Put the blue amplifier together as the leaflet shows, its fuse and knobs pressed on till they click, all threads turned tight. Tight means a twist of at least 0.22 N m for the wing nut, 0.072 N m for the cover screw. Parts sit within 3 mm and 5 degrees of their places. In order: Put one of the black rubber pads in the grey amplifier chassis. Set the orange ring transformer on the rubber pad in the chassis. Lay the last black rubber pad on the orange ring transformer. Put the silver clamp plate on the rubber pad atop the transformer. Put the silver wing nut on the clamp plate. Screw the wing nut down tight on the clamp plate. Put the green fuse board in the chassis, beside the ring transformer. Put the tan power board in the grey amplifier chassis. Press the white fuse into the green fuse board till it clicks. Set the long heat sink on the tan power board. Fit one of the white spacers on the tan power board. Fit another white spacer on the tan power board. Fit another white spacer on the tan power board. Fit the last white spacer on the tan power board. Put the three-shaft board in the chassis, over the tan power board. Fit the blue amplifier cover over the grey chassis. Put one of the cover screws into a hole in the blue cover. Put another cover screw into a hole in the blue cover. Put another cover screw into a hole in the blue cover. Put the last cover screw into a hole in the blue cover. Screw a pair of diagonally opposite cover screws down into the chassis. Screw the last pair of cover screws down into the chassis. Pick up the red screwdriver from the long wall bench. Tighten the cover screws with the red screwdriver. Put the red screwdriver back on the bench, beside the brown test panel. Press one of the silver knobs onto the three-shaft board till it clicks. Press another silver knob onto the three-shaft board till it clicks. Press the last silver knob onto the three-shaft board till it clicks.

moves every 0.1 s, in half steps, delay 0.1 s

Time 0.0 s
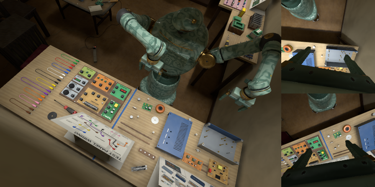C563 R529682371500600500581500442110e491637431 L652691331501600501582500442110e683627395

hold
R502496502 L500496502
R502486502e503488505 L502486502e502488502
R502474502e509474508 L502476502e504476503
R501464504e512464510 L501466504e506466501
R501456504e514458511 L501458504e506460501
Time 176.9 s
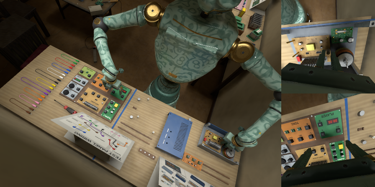C563 R474728366500600500589500455110e456655433 L662742282500600500569500428019e698645330

L446434509500504500500
L416462514500506500500
L398488517502508500500
L391500518502506500500e458532462
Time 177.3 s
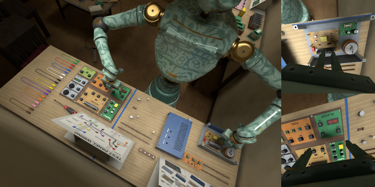C563 R474728366500600500589500454110e456655433 L646733285501600500566500425019e695646328

L389502518500506500500
L389502518500506500500
L391502520502506500500
L391502518500506500500
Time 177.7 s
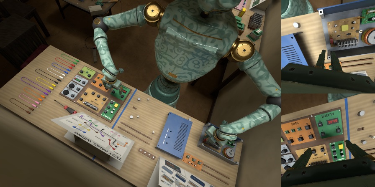C563 R474728366500600500589500455110e456655433 L623733289501600500563500422019e684654319

L391502518500508500500
L391502518500508502500
L393502520500506502500
L393502518500506500500
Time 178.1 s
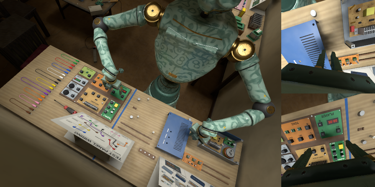C563 R474728366500600500589500455110e456655433 L600734292500600500559500419019e667661312

L391502518500506500500
L389502518500506502500
L391502520500506500500
L393500518500506500500
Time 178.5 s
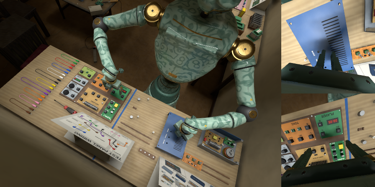C563 R474728366500600500589500455110e456655433 L576735296501600500555500417019e646666309

L393504518500508502500
L393510518500508502500
L406524516500506502500
L425544513500506502500
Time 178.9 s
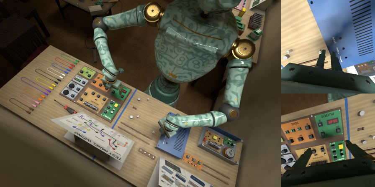C563 R474728366500600500589500455110e456655433 L554737300501600501551500414019e624668311

L450556510
L477552504498504502500
L494538501
hold
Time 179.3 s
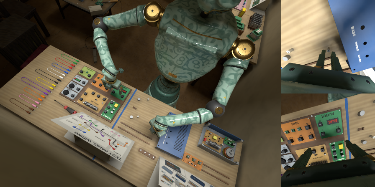C563 R474728366500600500589500455110e456655433 L547748301501600500548500412019e614673317

L502504500
hold
hold
hold
hold
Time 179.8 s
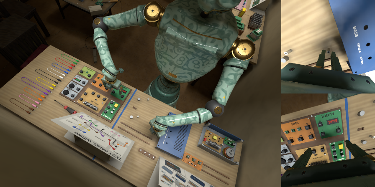C563 R474728366500600500589500455110e456655433 L547748301500600500548500412019e615673317

L500500498
hold
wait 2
L500514500500500500505
L498528498
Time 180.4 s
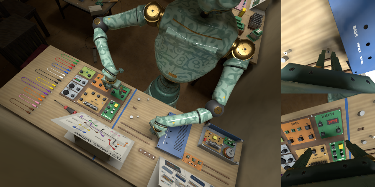C563 R474728366500600500589500455110e456655433 L547749301500600500548500412019e614673317

L500526498
L500516500
L500508500
hold
